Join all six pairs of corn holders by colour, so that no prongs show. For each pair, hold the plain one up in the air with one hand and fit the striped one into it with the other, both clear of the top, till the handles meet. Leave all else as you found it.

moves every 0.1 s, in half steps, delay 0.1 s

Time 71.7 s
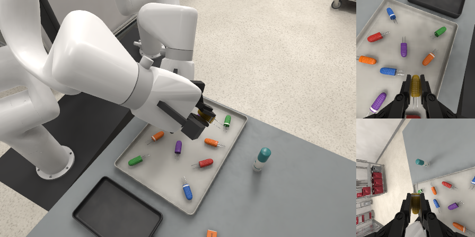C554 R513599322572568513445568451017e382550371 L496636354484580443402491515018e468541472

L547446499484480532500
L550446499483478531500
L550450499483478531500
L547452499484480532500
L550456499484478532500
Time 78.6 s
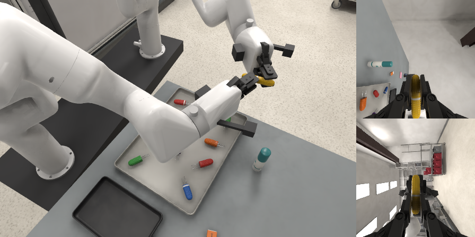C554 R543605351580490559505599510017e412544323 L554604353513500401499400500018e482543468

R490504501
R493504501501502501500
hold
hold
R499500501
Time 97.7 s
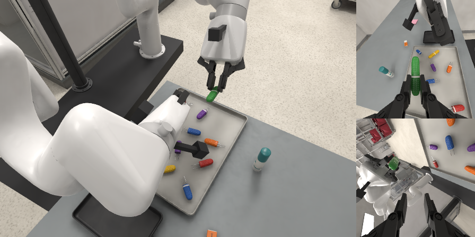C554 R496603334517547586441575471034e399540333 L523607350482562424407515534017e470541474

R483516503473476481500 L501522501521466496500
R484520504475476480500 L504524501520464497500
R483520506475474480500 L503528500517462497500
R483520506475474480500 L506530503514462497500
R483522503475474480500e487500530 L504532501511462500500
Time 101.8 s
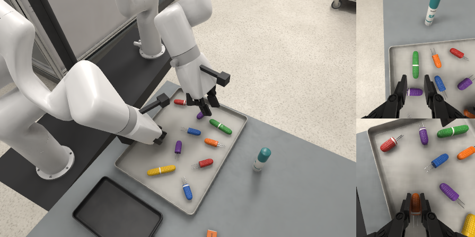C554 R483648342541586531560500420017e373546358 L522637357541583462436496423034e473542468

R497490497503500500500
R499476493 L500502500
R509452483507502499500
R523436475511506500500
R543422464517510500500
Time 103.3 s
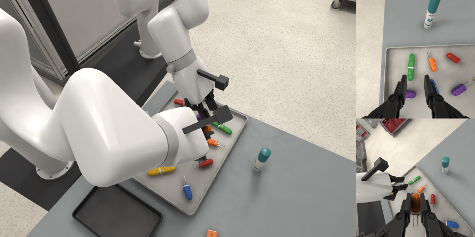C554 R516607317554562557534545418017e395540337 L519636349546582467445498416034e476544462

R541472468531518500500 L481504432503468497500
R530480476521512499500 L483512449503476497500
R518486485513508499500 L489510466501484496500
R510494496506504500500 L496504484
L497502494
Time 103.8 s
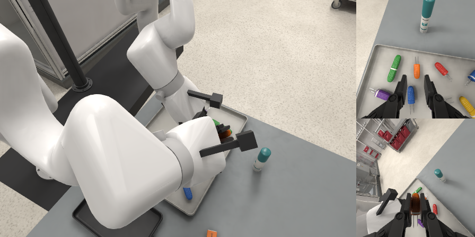C554 R522603311560552561526559424017e400541331 L516637338553582478461500408034e479549449

hold
R499500501
hold
hold
L506508497
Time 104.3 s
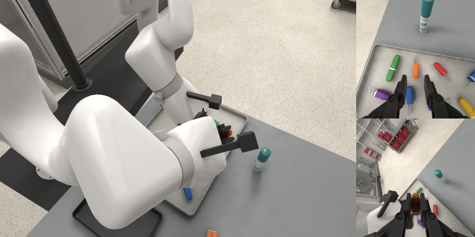C554 R522602312560552561526559424017e400541331 L516637338553582478461500408034e479549449

L511516494
L520532492
L526538489
L527540490
L523536492500500500466
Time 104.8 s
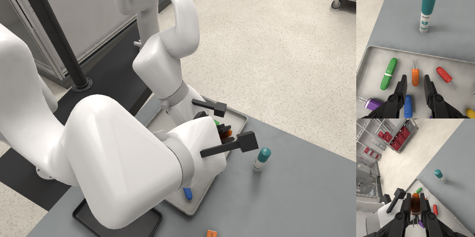C554 R522603312560552561526559423017e400541331 L520645336553582478461501408034e482553445

L513520493
L506510497
hold
hold
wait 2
R501500501503500500500 L499488501499500501500
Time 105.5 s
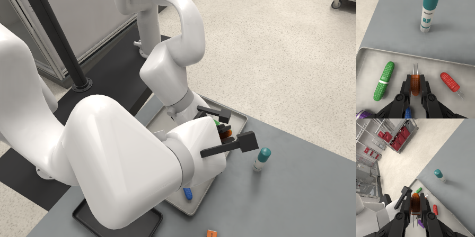C554 R522603312560552561526559424017e400541331 L522648335553582478461500408017e483554443

R501500501503502500500 L494476503497500503500
R503500503506504500500 L489454506493500507500
R504500504508506500500 L486446511491500514500
R506502509511506500500 L489438514486500523500
R506502509514508500500 L491440514481500530500
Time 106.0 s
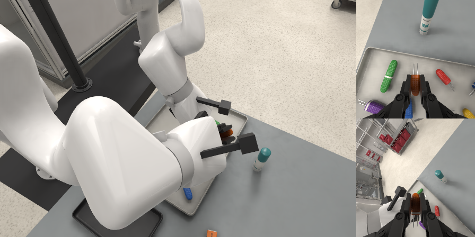C554 R523602312562549561524563426017e400541331 L520638337548584474461493408017e481549451

R508502511517510500500 L493444516479500532500
R510502513520512500500 L493444516476500535500
R510502516524514502500 L493446516476500535500
R510502516527516502500 L494446514474498534500
R513500516528518500500 L493450516472498531500
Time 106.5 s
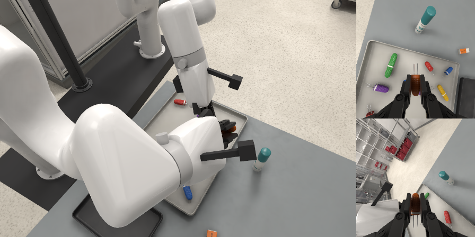C554 R525603315567540562517573434017e401541331 L518625340526587459467468411017e478544462

R515504518531518500500 L494456517469496528500
R515502518531518500500 L494460517466496525500
R515504518533518502500 L497464517464494524500
R517502520531520500500 L496464518466492522500
R517504523531518500500 L496466518466492520500
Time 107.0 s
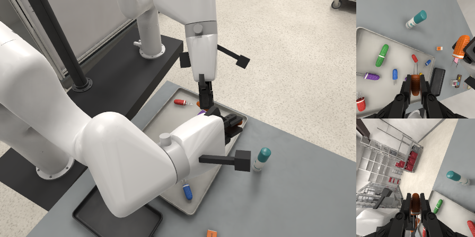C554 R529604320577523560507590456017e401541331 L517613345506575435482436425017e467541472

R515504521531518500500 L494470517465494518500
R514504520531520500500 L493478518462494515500
R515502521530518502500 L494484523462496512500
R513502521527516502500 L493490524460496508500
R511502517523514500500 L494492523459496507500
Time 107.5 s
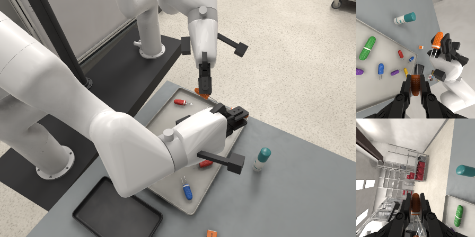C554 R533604325586508551502598481017e402541332 L515607350501552414495414448017e461540479

R507504518520512500500 L493494521458496505500
R506500517517512500500 L501492516459496504500
R501500513516510502500 L503492506459498504500
R500498514511506500500 L506492494460500503500
R499500510508504500500 L510496487463500500500
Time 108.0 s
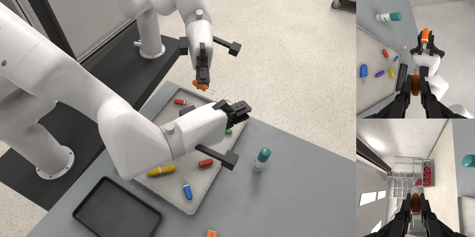C554 R535605329590501543500600497017e401541333 L514605353502518402500402482017e460540480

R499500507506504500500 L513496485472500500500
R496500504 L511500486480502500500
R494500503 L511498489
R497502503 L510502493497500500500
R497500503 L506498494
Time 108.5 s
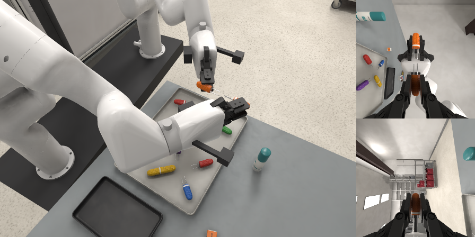C554 R534605331591500541500600500017e400541335 L518605350501500400500400500017e466540476

L506502494500500500500
hold
L504500499
hold
R500500500
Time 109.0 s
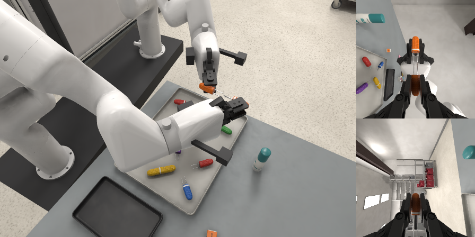C554 R534605331591500541500600500017e400541335 L519605349501500400500400500017e468540475

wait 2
R497500500
R497500500499500501500
R496498501494500503500
R497498503491500506500
R496498507489498508500
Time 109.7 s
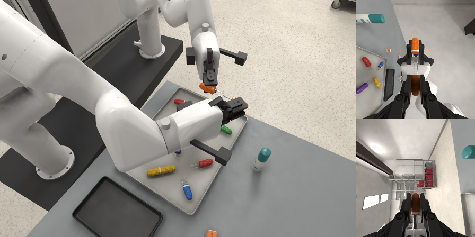C554 R533605331591502541499600498017e399540336 L519605349501500400500400500017e468540475

R494498506489498508500
R491496506489500508500
R489498508490500507500
R487500510491500506500
R486502508
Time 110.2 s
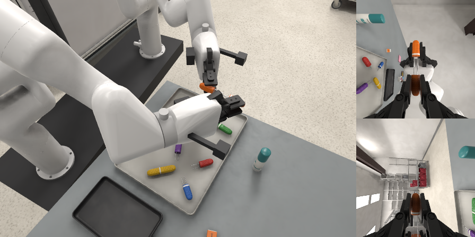C554 R531604333590512541492599488017e394540340 L519605349501500400500400500017e468540475

R487500510e486502520
R487500510
R489500508
R490500504
R496498504
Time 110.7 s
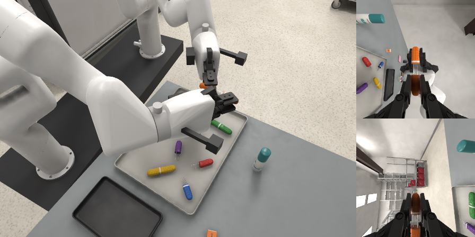C554 R528604335590513541491599487017e391540343 L519605349501500400500400500017e468540475

R497500503
hold
hold
hold
R497500500
R494500503
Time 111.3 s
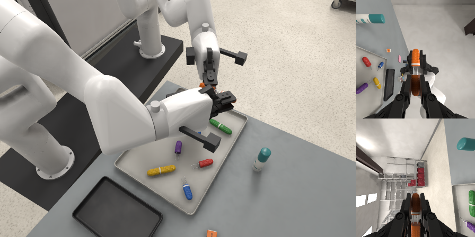C554 R527604336590513541491599487017e391540344 L519605349501500400500400500017e467540475

R489502506
R486502511
R482504513
R482506515
R483508511
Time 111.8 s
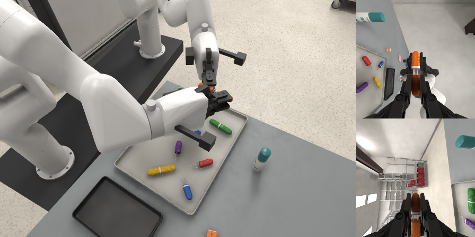C554 R524604337591513540491599487017e388541346 L518605349500500400500400500017e467540475

R483510514500496503500
R483510514500496503500
R486508514
hold
hold
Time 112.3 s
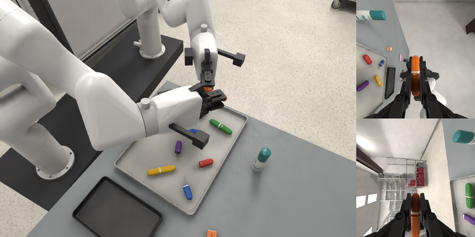C554 R522605338591513540491599488017e386541348 L517606349500501400500400499017e467540475

R496506504
R499502504
R504498501
R508496500
R509496497499498499500
R506496497
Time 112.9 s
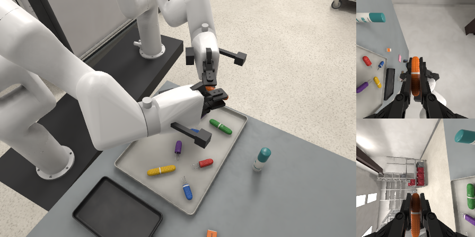C554 R523604338590514541491599487017e387541347 L519605349501500400500400500017e467540475

hold
hold
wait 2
R501498499500500500517
hold
hold
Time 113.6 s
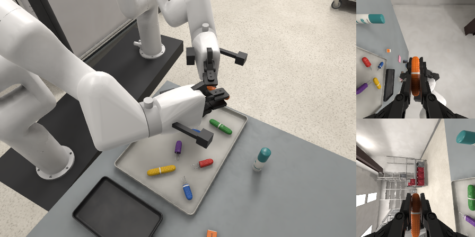C554 R524604338590513541491599487030e387541347 L519605349501500400500400500017e468540475

hold
R499502501
R489500497 L500500503503500497500
R477498491 L500500506507502493500
R462494481497498500500 L499500507513502487500
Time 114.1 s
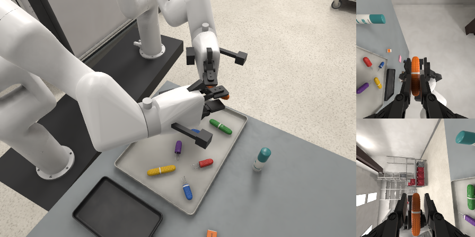C554 R522604337590513541491599487034e385541348 L518605350501502400498400498017e467540476

R453496476492496500500 L500502508519504482500
R446498471484492501500 L500504506524506476500
R451502478477486503500 L501506499530508473500
R458506477470480504500 L503508489531508472500
R463510480466478503500 L503508483530510473500
